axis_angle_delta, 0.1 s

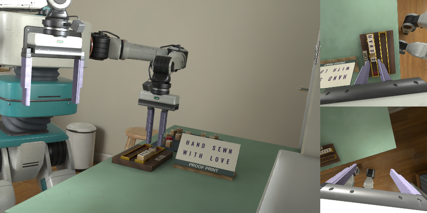R 417 -141 227, 0 0 -100, 0 -100 0, 128. L 399 259 68, 0 0 -100, -90 -44 0, 30. Base. Camera 1331 -632 418, -71 68 -17, 68 73 11

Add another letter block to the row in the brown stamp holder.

right position: 0.0 0.0 0.0
left position: -0.3 2.8 1.3; rotation: 0.00 -0.01 1.00 2.3
base: 0.0 0.0 0.0
